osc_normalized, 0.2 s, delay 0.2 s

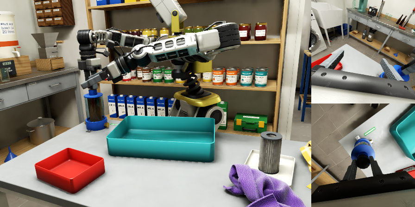R 520 44 196, 0 0 -100, -34 94 0, 37. L 574 253 255, 83 -39 -39, -43 -90 0, 110. Base. Camera 759 1150 421, -43 -86 -28, -89 46 -5

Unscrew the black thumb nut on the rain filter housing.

[0.000, 0.000, 0.000, 0.000, 0.000, 0.000, 0.51, 0.000, 0.000, 0.000, 0.000, 0.000, 0.000, -1.00, 0.000, 0.000, 0.000]
